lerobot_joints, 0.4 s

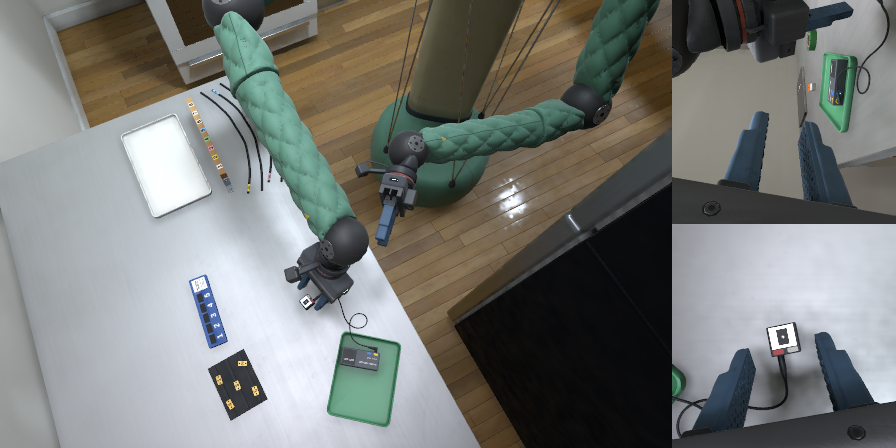R joints 66 36 -82 77 47 -76 -95, 958 -288 49, 32 -26 -91, -62 -79 0, 47. L joints 28 7 -57 93 -50 -55 -29, 827 -165 125, 99 -10 -6, -4 20 -98, 25. Torso joints 882. Camera 1159 -193 1002, -36 -8 -93, -21 98 0
{"right_j1.pos": 66.1, "right_j2.pos": 36.0, "right_j3.pos": -82.3, "right_j4.pos": 77.4, "right_j5.pos": 47.2, "right_j6.pos": -76.3, "right_j7.pos": -94.7, "right_grip.pos": 43, "left_j1.pos": 28.1, "left_j2.pos": 6.6, "left_j3.pos": -56.8, "left_j4.pos": 93.4, "left_j5.pos": -49.8, "left_j6.pos": -55.4, "left_j7.pos": -28.8, "left_grip.pos": 22, "t1.pos": 882.1}

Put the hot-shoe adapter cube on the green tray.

{"right_j1.pos": 65.0, "right_j2.pos": 35.1, "right_j3.pos": -82.3, "right_j4.pos": 74.7, "right_j5.pos": 46.5, "right_j6.pos": -74.3, "right_j7.pos": -94.9, "right_grip.pos": 43, "left_j1.pos": 28.1, "left_j2.pos": 6.6, "left_j3.pos": -56.8, "left_j4.pos": 93.4, "left_j5.pos": -49.8, "left_j6.pos": -55.4, "left_j7.pos": -28.8, "left_grip.pos": 22, "t1.pos": 882.1}
